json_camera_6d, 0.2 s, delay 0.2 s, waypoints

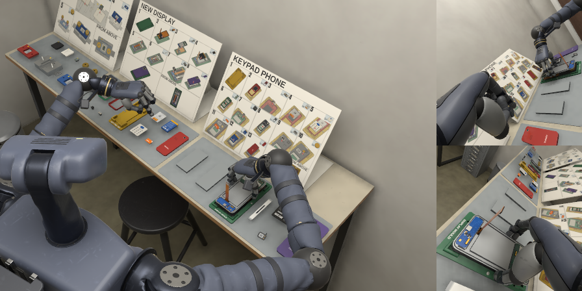R 77 130 1460, 0 67 74, -72 -51 47, 70, tips 15 3 124, 23 88 125, 7 89 125, -10 42 56, -22 42 51. L -214 -103 1499, 57 62 54, -81 32 49, 0, tips 21 -44 81, 18 -48 125, 6 -44 74, -10 -40 66, -22 -39 60. Base. Camera 1177, 0 -69 -72
{"right": {"position": [0.077, 0.130, 1.460], "rotation": [-0.696, 0.533, -0.481, -0.718, -0.513, 0.471], "gripper": 0.070, "thumb": [0.015, 0.003, 0.124], "index": [0.023, 0.088, 0.125], "middle": [0.007, 0.089, 0.125], "ring": [-0.010, 0.042, 0.056], "little": [-0.022, 0.042, 0.051]}, "left": {"position": [-0.214, -0.103, 1.499], "rotation": [-0.136, 0.715, -0.685, -0.812, 0.316, 0.491], "gripper": 0.000, "thumb": [0.021, -0.044, 0.081], "index": [0.018, -0.048, 0.125], "middle": [0.006, -0.044, 0.074], "ring": [-0.010, -0.040, 0.066], "little": [-0.022, -0.039, 0.060]}, "base": [0.000, 0.000, 0.000]}

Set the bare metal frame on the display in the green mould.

{"right": {"position": [0.077, 0.133, 1.465], "rotation": [-0.691, 0.535, -0.486, -0.723, -0.503, 0.474], "gripper": 0.055, "thumb": [0.016, 0.018, 0.124], "index": [0.023, 0.081, 0.125], "middle": [0.006, 0.083, 0.125], "ring": [-0.010, 0.042, 0.056], "little": [-0.022, 0.042, 0.051]}, "left": {"position": [-0.214, -0.103, 1.499], "rotation": [-0.136, 0.715, -0.685, -0.812, 0.316, 0.491], "gripper": 0.000, "thumb": [0.021, -0.044, 0.081], "index": [0.017, -0.049, 0.124], "middle": [0.006, -0.044, 0.074], "ring": [-0.010, -0.040, 0.066], "little": [-0.022, -0.039, 0.060]}, "base": [0.000, 0.000, 0.000]}
